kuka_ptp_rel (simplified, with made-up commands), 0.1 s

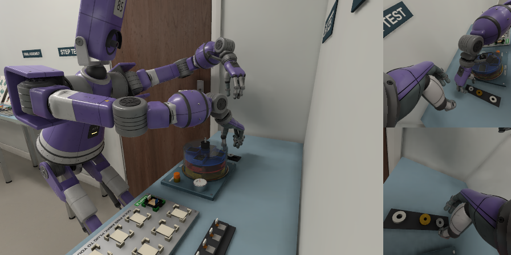R joints 114 -9 -82 56 75 -56 3, 570 231 854, -1 -1 -100, 47 88 -1, 48, tips 14 15 124, 24 78 125, 6 78 126, -10 40 66. L joints 150 69 -97 91 111 -73 -17, 539 315 1052, 0 0 -100, -77 64 0, 48, tips 15 -15 124, 24 -78 125, 6 -78 125, -10 -40 66. Torso joints 326. Base. Camera 803 -518 1193, -46 83 -31, 88 48 -2

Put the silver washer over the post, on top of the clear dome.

R: PTP_REL {A1 -0.15, A2 -0.06, A3 0.29, A4 -0.06, A5 -0.27, A6 -0.15, A7 -0.08}
R: GRIP(48.2)
L: PTP_REL {A1 0.05, A2 -0.04, A3 0.02, A4 -0.04, A5 0.01, A6 -0.05, A7 0.01}
L: GRIP(47.8)
